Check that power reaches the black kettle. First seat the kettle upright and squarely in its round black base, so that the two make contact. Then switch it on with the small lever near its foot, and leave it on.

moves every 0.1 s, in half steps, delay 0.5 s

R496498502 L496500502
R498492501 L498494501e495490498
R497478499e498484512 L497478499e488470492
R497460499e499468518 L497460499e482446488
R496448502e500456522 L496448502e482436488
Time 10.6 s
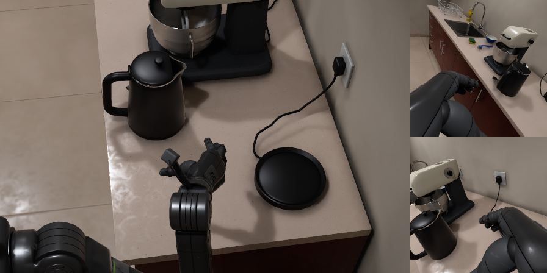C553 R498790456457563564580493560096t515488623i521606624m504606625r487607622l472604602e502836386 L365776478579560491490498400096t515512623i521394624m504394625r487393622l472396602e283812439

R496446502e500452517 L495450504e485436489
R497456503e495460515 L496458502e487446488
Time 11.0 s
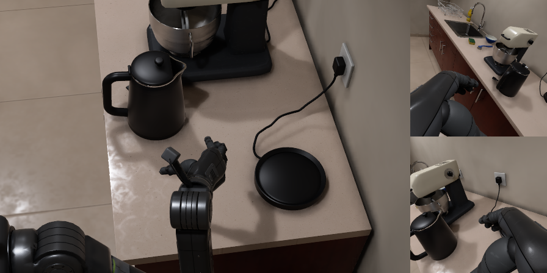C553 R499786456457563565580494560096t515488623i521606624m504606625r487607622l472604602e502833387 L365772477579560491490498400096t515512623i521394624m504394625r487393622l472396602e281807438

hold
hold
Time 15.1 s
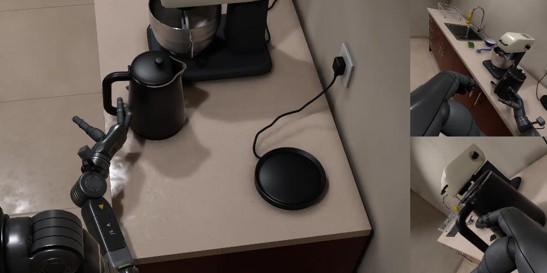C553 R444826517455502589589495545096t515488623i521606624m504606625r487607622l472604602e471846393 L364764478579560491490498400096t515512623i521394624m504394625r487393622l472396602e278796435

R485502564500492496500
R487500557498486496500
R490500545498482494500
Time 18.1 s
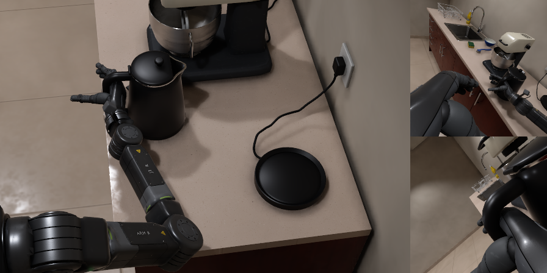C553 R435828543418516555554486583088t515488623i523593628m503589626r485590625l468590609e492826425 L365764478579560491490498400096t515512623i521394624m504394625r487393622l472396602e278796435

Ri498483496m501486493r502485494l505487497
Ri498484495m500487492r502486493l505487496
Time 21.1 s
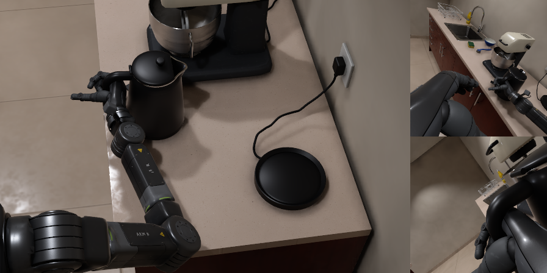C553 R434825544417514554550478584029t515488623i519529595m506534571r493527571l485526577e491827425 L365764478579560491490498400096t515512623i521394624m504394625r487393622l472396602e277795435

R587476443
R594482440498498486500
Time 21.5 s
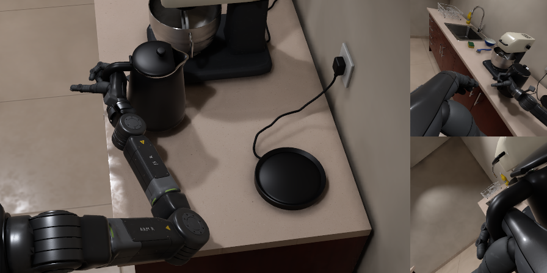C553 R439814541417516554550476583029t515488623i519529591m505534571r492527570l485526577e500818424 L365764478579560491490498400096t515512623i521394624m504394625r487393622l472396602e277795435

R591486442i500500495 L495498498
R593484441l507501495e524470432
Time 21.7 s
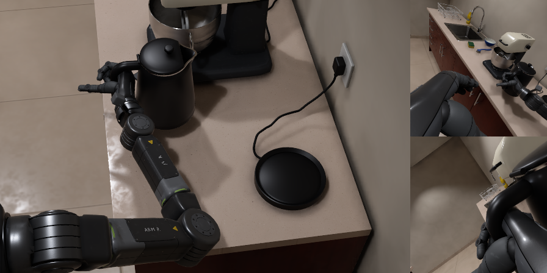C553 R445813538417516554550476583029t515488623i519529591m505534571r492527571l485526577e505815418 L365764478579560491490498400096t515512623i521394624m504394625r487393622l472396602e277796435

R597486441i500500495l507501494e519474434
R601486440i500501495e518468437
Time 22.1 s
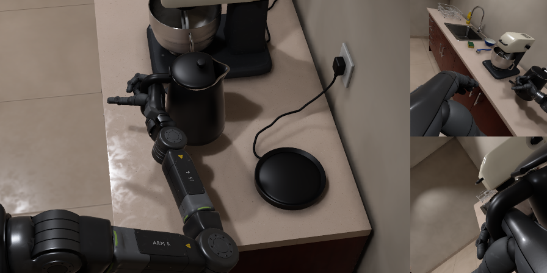C553 R464812526417516554549477584029t515488623i519529591m505534571r492528571l485526577e512810403 L365764478579560491490498400096t515512623i521394624m504394625r487393622l472396602e277796435

R600488442e514464454
R599486441e511466459
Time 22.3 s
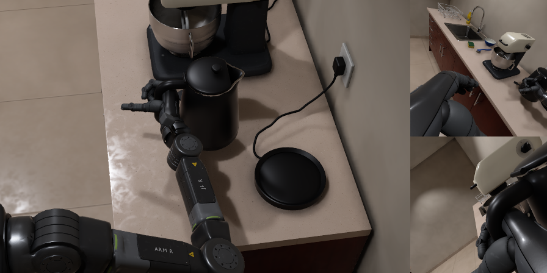C553 R473811521417516553549476584029t515488623i519529586m505534571r492528571l485526577e512810397 L365764478579560491490498400096t515512623i521394624m504394625r487393622l472396602e277796435

R599486441e509468464
R597488441e508472473
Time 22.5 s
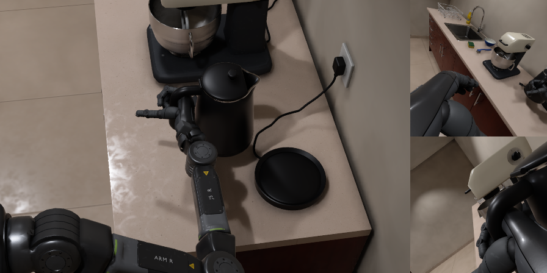C553 R482810516417516553549476584029t515488623i519530583m505534571r492528571l485526576e513808391 L365764478579560491490498400096t515512623i521394624m504394625r487393622l472396602e277796435

R592490445e507476480
R578496453e506482489
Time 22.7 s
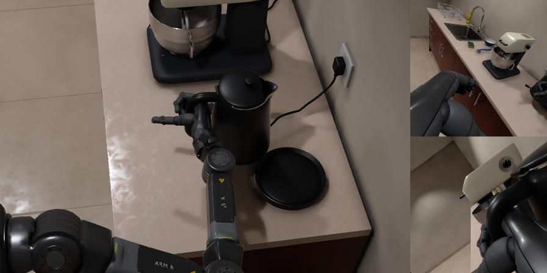C553 R494810509417516553549476584030t515488623i519531581m505534571r492528571l485526576e513806386 L365764478579560491490498400096t515512623i521394624m504394625r487393622l472396602e277796435

R560500463e505486496
R536514477e503494501
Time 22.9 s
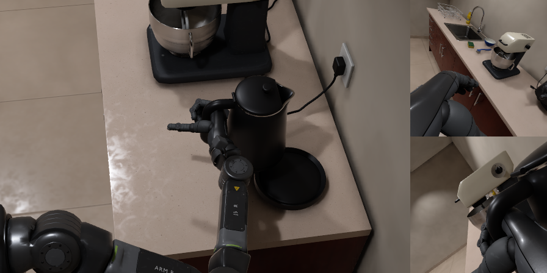C553 R501809505417516553549476584030t515488623i519531580m505534571r492527571l485526576e514804382 L365764478579560491490498400096t515512623i521394624m504394625r487393622l472396602e277796435

R513524490i500502496e500502504
R499518498l507501494e502500506
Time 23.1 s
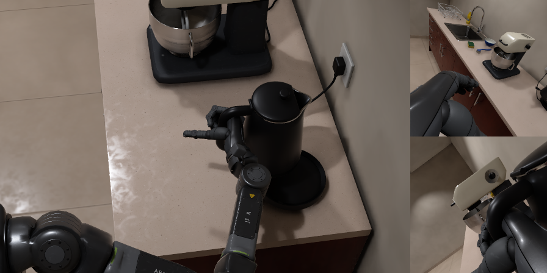C553 R511809499417516553549476584030t515488623i519531580m505534571r492527571l485526576e514803380 L365764478579560491490498400096t515512623i521394624m504394625r487393622l472396602e277796435

R497502499i500502496e504494505
Ri500502496e505488502
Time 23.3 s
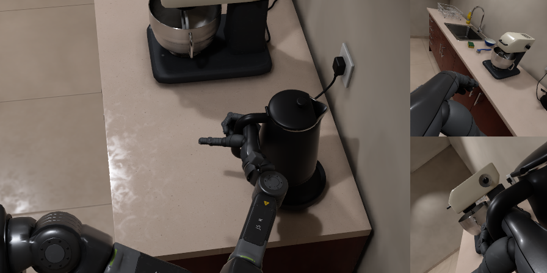C553 R518809495417516553549476584030t515488623i519531580m505534571r492528571l485526576e514803379 L365764478579560491490498400096t515512623i521394624m504394625r487393622l472396602e277796435

R497492499499500481500i500502496l508502493e507486501
R497492499498500479500i500502496e507486501
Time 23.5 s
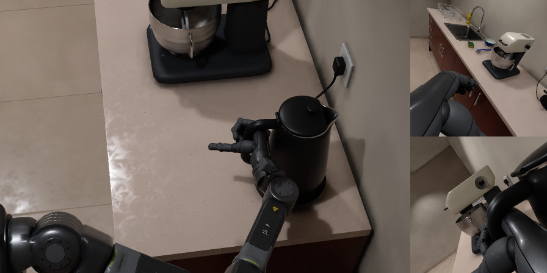C553 R522812493417516553549476584030t515488623i519531580m505534571r492528570l485526576e513804379 L365764478579560491490498400096t515512623i521394624m504394625r487393622l472396602e277796435

Re507488501
R498490496499500481500e504490498
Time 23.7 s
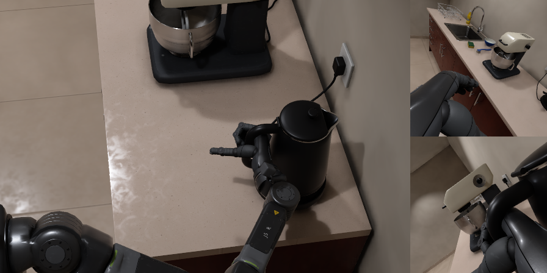C553 R522814493417515553549476584031t515488623i519533576m505534571r492528570l485526576e513805380 L365764478579560491490498400096t515512623i521394624m504394625r487393622l472396602e277796435

Ri501502496e507488501
Re507486501
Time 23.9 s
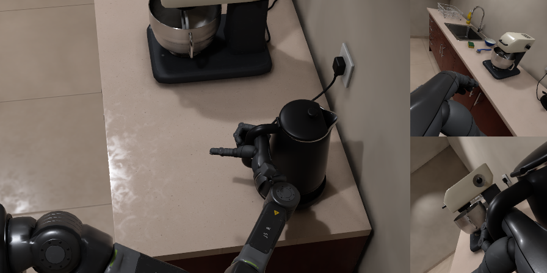C553 R522814493417516553549476584031t515488623i519534574m505534571r492528570l485526576e513805380 L365764478579560491490498400096t515512623i521394624m504394625r487393622l472396602e277796435

R497492499498500484500i501503497l508502493e507486501
R497492499i500503497e504490500
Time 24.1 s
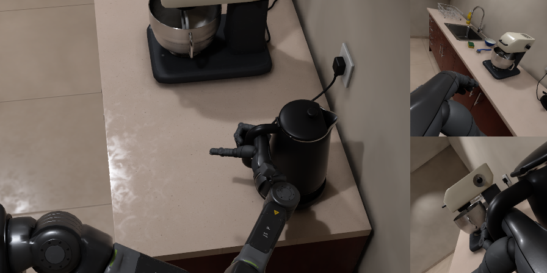C553 R522814493417517553548475584032t515488623i519535571m505534571r492528570l485527575e513805380 L365764478579560491490498400096t515512623i521394624m504394625r487393622l472396602e277796435

Ri500503497e507486501
Ri500503497e507486501
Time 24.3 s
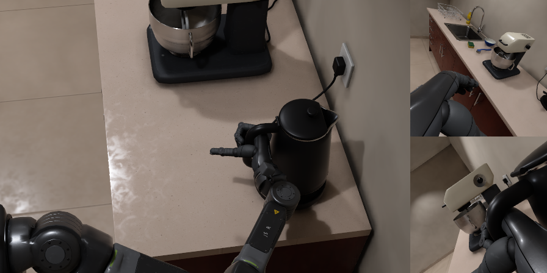C553 R522814493417518553548475584032t515488623i519535571m505534571r492528570l485527575e513805380 L365764478579560491490498400096t515512623i521394624m504394625r487393622l472396602e277796435

Re507486501
R497498499e505490502
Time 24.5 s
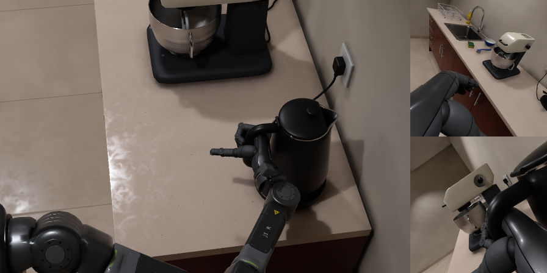C553 R522814493417518553548475584033t515488623i520537568m505534571r492528570l485527575e513805380 L365764478579560491490498400096t515512623i521394624m504394625r487393622l472396602e277796435

R498508501i500503496e503498507
R497518503499502487500i500502496e500506511
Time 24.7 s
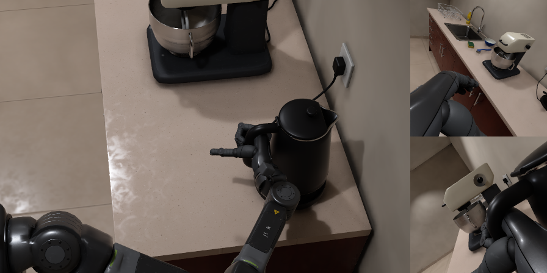C553 R522814493417518553548475584034t515488623i520538568m505535571r492528570l485527575e513805380 L365764478579560491490498400096t515512623i521394624m504394625r487393622l472396602e277796435

R497522503500502489500l508502493e502508514
R496520502500500489500i501502495e501506513
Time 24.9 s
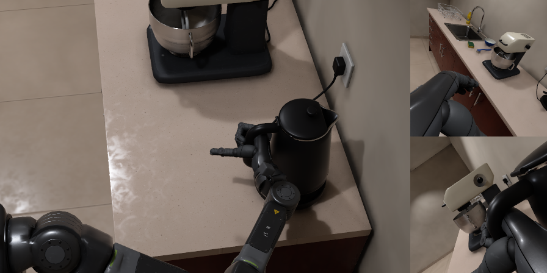C553 R522814493417518553548475584034t515488623i520538567m505535571r492528570l485527575e513805380 L365764478579560491490498400096t515512623i521394624m504394625r487393622l472396602e277796435

R496514500e502502510
R497508499e503498507
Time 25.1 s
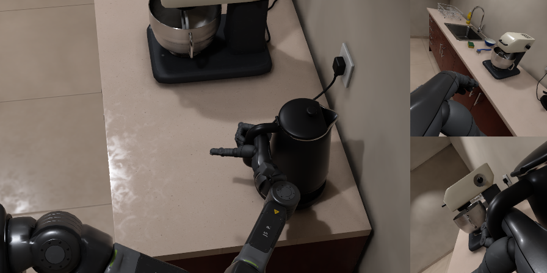C553 R521815493417518553548475584034t515488623i520539567m505535571r492528570l485527575e513805380 L365764478579560491490498400096t515512623i521394624m504394625r487393622l472396602e277796435

R497506499e505494507
R497506499e504494505
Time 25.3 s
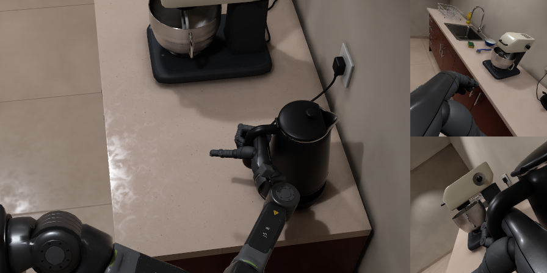C553 R521817494417517553549475584034t515488623i520539567m505535571r492528570l485527575e512807381 L365764478579560491490498400096t515512623i521394624m504394625r487393622l472396602e277796435

R497504497e506494504
R498502496e509492505
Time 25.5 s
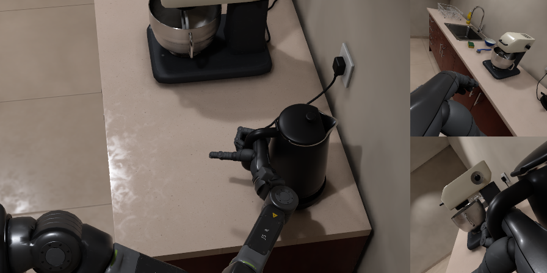C553 R521820494417516553549475584034t515488623i520538567m505535571r492528570l485527575e512809382 L365764478579560491490498400096t515512623i521394624m504394625r487393622l472396602e277796435

Re508492503
R499494498e508488503
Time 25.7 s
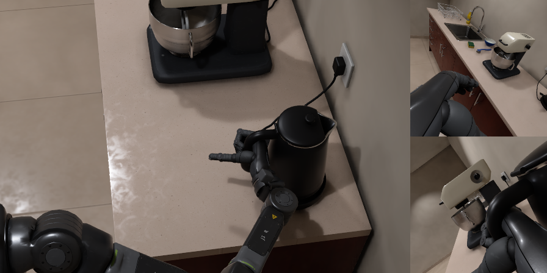C553 R521822495417516553549475584034t515488623i521538567m505535571r492528570l485527575e511810383 L365764478579560491490498400096t515512623i521394624m504394625r487393622l472396602e277796435

Re507490501
Re507488501
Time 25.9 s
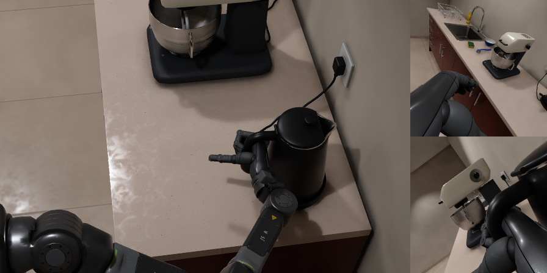C553 R521823495417516553549475584034t515488623i521538567m505535571r492528570l485527575e511810383 L365764478579560491490498400096t515512623i521394624m504394625r487393622l472396602e277796435

Re507490501
Re507490501
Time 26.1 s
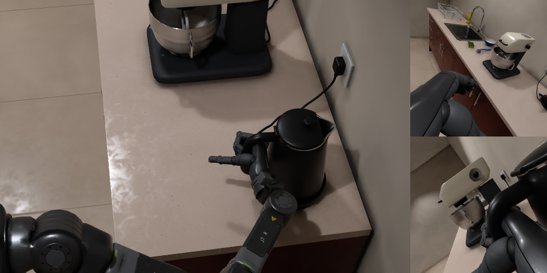C553 R521824495417516553549475584034t515488623i521538567m505535571r492528570l485527575e511810383 L365764478579560491490498400096t515512623i521394624m504394625r487393622l472396602e277796435

R497498497501500502500i500502498m500501498r499501498l504500497e505490502
Ri500501499m500500499r500500499l501500498
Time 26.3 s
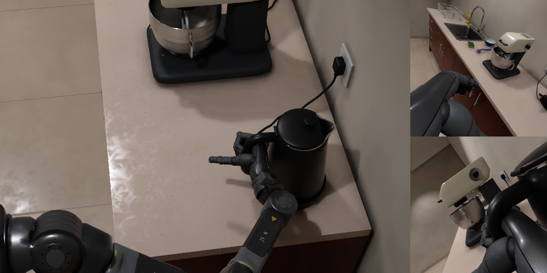C553 R521824495417516553549475584034t515488623i521538567m505535571r492528570l485527575e511810383 L365764478579560491490498400096t515512623i521394624m504394625r487393622l472396602e277796435

R497498497i500500501m500500501r501500501l499500500
Rt500498499m500501501r501501502l498501501
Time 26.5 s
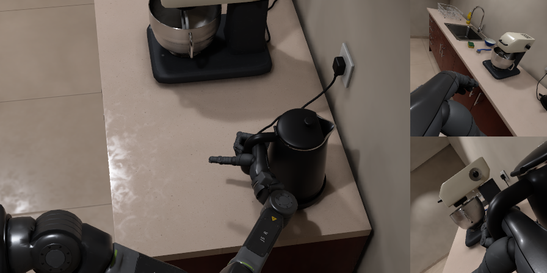C553 R521824495417516553549475584034t515488623i521538567m505535571r492528570l485527575e511810383 L365764478579560491490498400096t515512623i521394624m504394625r487393622l472396602e277796435

R497502499499502492500i500501500m500502501l498502501
Rt500497499i500502500m500502501r500502501l499502501
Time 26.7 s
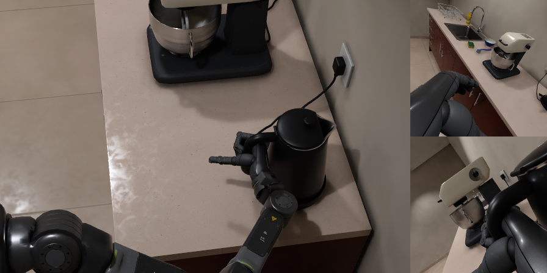C553 R521824495417516553549475584034t515488623i521538567m505535571r492528570l485527575e511810384 L365764478579560491490498400096t515512623i521394624m504394625r487393622l472396602e277796435

Ri500502520m500509522r498510522l495507512
Rt500500501i501533553m499530543r494539544l487538532
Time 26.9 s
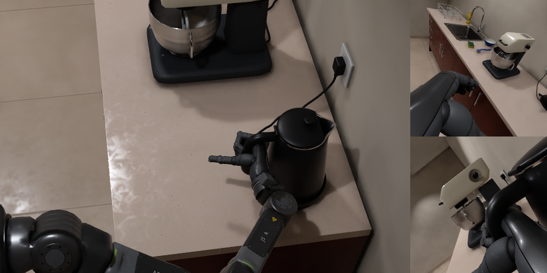C553 R521823494416513553549476584034t515488623i521538567m505534571r493528570l483526574e512809384 L365764478579560491490498400096t515512623i521394624m504394625r487393622l472396602e277796435

Rt500502501i501550555m499558547r493563544l488555531
Rt500502501i500555533m499555530r497554527l493553518
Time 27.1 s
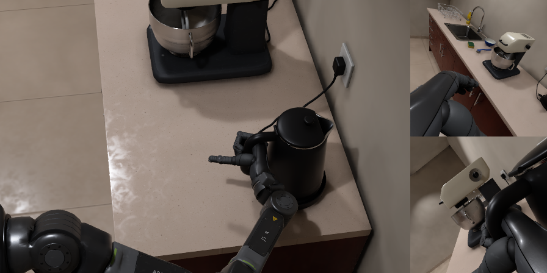C553 R521823495416513553549476584035t515487622i521538568m506535572r494528571l482527575e512809384 L365764478579560491490498400096t515512623i521394624m504394625r487393622l472396602e277796435

Ri500535507m500532510r501535509l496534500
Ri500518498m500517501r501520501l501520494
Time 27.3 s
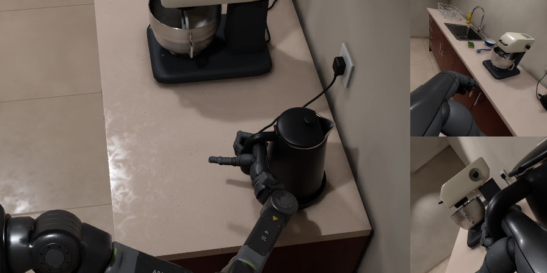C553 R521823495416514553549476584037t515485622i521538569m506536573r494529572l481528577e512809384 L365764478579560491490498400096t515512623i521394624m504394625r487393622l472396602e277796435

Rt500501500i500511498m500510500r500513499l503511495
R498496496498506501500m500509500r500508498l503508496
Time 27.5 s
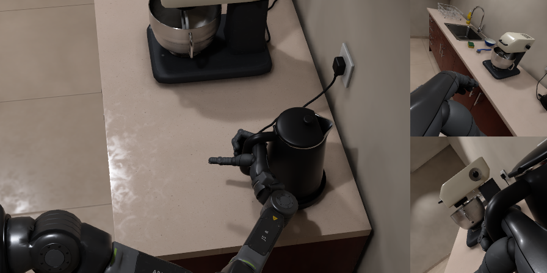C553 R521824495416515553549476584050t515486622i521550609m505552606r488549607l477548601e512809384 L365764478579560491490498400096t515512623i521394624m504394625r487393622l472396602e277796435

R500496496497510503500i500504499l501507496
R500496496494512507500r500502500
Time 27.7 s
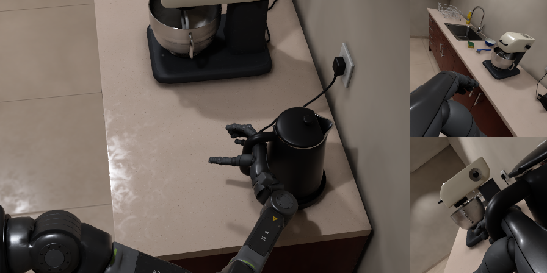C553 R521824495417515553549475584090t515487623i521590627m504592625r487589622l469586610e512809384 L365764478579560491490498400096t515512623i521394624m504394625r487393622l472396602e277796435

R501496497495514509500r500501500
R503496497493516509500
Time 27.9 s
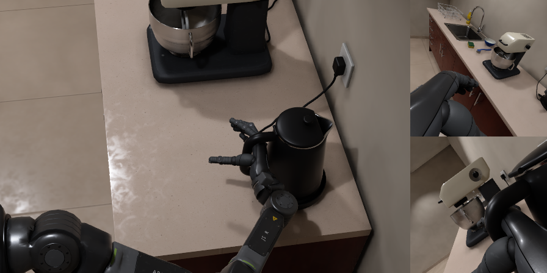C553 R521824495417515553549475584096t515487623i521600626m504600626r488601623l470596607e512809384 L365764478579560491490498400096t515512623i521394624m504394625r487393622l472396602e277796435

R505496496493516509500
R504496494495516509500
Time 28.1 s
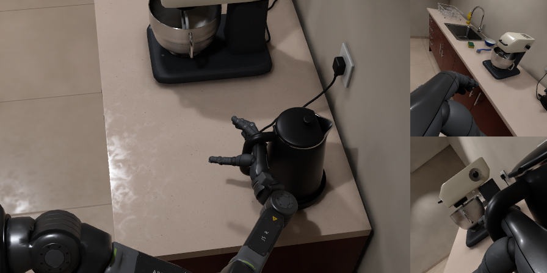C553 R522824494418515555551477583096t515488623i521605624m504605626r488606622l473601604e511809382 L365764478579560491490498400096t515512623i521394624m504394625r487393622l472396602e277796435

R502496495497516508500
R503496490499518507500
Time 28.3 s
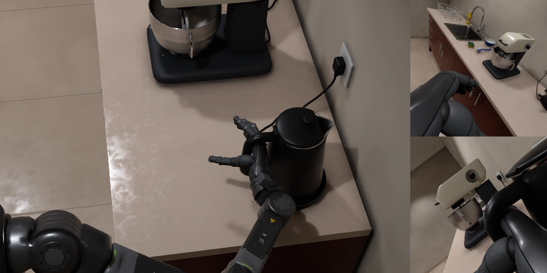C553 R522823494420513558555480581096t515488623i521606624m504606626r488607622l472602604e511809380 L365764478579560491490498400096t515512623i521394624m504394625r487393622l472396602e277796435

R505496485499520509500
R505498481501522508500
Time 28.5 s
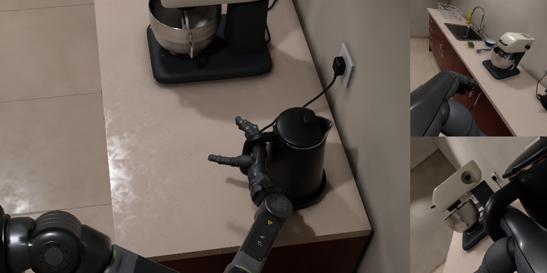C553 R523823494423512562560484578096t515488623i521606624m504606626r488607622l472602603e511808378 L365764478579560491490498400096t515512623i521394624m504394625r487393622l472396602e277795435

R506498478502524506500
R505498476502526506500
